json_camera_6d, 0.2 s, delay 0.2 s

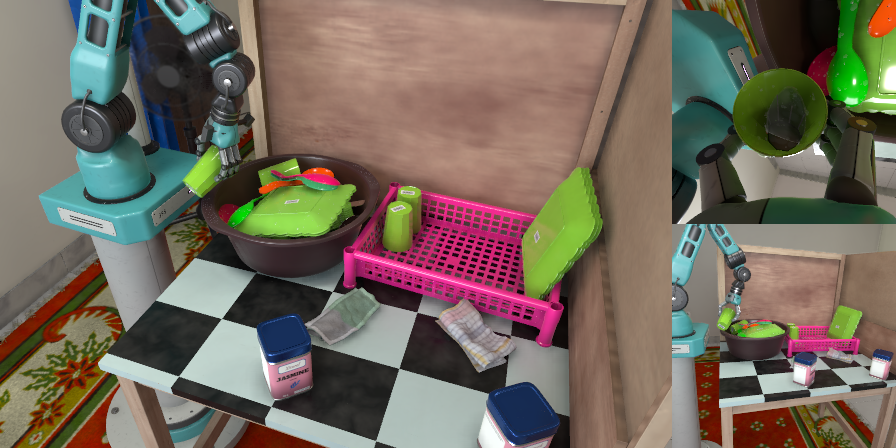R -277 -130 1135, -33 74 59, 79 55 -26, 60, tips 0 -40 122, 19 35 123, 0 35 123, -19 32 123. Camera 775, -1 -81 -58
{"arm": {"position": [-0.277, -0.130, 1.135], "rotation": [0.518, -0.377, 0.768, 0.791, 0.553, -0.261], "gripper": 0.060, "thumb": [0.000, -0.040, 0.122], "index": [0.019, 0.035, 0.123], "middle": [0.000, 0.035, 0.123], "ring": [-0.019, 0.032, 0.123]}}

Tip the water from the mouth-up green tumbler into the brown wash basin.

{"arm": {"position": [-0.276, -0.127, 1.140], "rotation": [0.507, -0.297, 0.809, 0.771, 0.576, -0.272], "gripper": 0.045, "thumb": [0.000, -0.022, 0.120], "index": [0.019, 0.026, 0.122], "middle": [0.000, 0.026, 0.122], "ring": [-0.019, 0.021, 0.121]}}
